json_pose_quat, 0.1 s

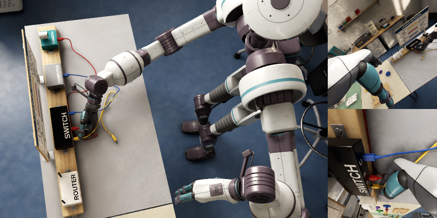R 773 155 50, 40 91 -6, -20 3 -98, 0, tips 22 44 153, 24 71 155, 9 54 92. L 372 535 527, 0 0 -100, -100 0 0, 119, tips 21 14 152, 30 -130 154, 6 -130 154. Base. Camera 662 674 1711, -16 -35 -92, -98 13 12
{"right": {"position": [0.773, 0.155, 0.050], "rotation": [0.682, -0.694, 0.218, -0.074], "gripper": 0.000, "thumb": [0.022, 0.044, 0.153], "index": [0.024, 0.071, 0.155], "middle": [0.009, 0.054, 0.092]}, "left": {"position": [0.372, 0.535, 0.527], "rotation": [0.000, 0.707, -0.707, 0.002], "gripper": 0.119, "thumb": [0.021, 0.014, 0.152], "index": [0.030, -0.130, 0.154], "middle": [0.006, -0.130, 0.154]}, "base": [0.000, 0.000, 0.000]}

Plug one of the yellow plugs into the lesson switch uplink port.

{"right": {"position": [0.773, 0.154, 0.049], "rotation": [0.683, -0.693, 0.218, -0.074], "thumb": [0.022, 0.043, 0.153], "index": [0.025, 0.066, 0.155]}}
